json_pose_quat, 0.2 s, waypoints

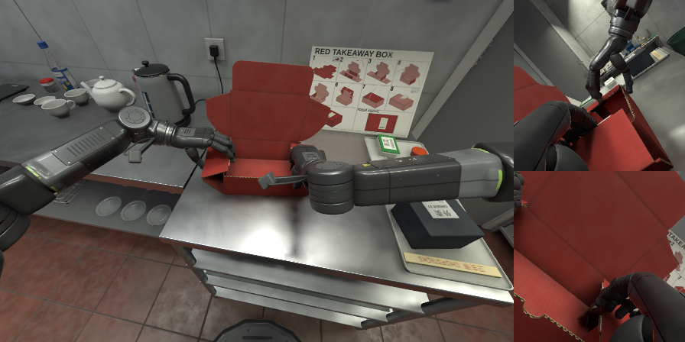R 517 -102 884, 35 0 -94, 94 0 35, 63, tips 16 9 125, 21 86 125, 4 88 126, -12 87 122, -28 89 109. L 547 109 890, 1 -50 -87, -2 87 -50, 64, tips 16 -6 124, 20 -86 125, 4 -83 125, -13 -86 122, -26 -89 109. Base. Head 0 38. Camera 154 1 1275, 68 0 -73, 1 -100 0
{"right": {"position": [0.517, -0.102, 0.884], "rotation": [0.127, 0.697, 0.695, 0.125], "gripper": 0.063, "thumb": [0.016, 0.009, 0.125], "index": [0.021, 0.086, 0.125], "middle": [0.004, 0.088, 0.126], "ring": [-0.012, 0.087, 0.122], "little": [-0.028, 0.089, 0.109]}, "left": {"position": [0.547, 0.109, 0.890], "rotation": [0.003, -0.012, 0.967, -0.256], "gripper": 0.064, "thumb": [0.016, -0.006, 0.124], "index": [0.020, -0.086, 0.125], "middle": [0.004, -0.083, 0.125], "ring": [-0.013, -0.086, 0.122], "little": [-0.026, -0.089, 0.109]}, "base": [0.000, 0.000, 0.000], "head": [0.006, 0.665]}

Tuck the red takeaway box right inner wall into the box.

{"right": {"position": [0.516, -0.101, 0.875], "rotation": [0.123, 0.696, 0.697, 0.121], "gripper": 0.062, "thumb": [0.015, 0.007, 0.125], "middle": [0.004, 0.083, 0.126], "ring": [-0.012, 0.086, 0.122], "little": [-0.028, 0.088, 0.109]}, "left": {"position": [0.547, 0.110, 0.886], "rotation": [0.003, -0.009, 0.966, -0.258], "gripper": 0.063, "thumb": [0.016, -0.007, 0.124], "index": [0.020, -0.087, 0.125], "middle": [0.004, -0.084, 0.125], "ring": [-0.013, -0.088, 0.122], "little": [-0.026, -0.091, 0.108]}, "base": [0.000, 0.000, -0.001]}
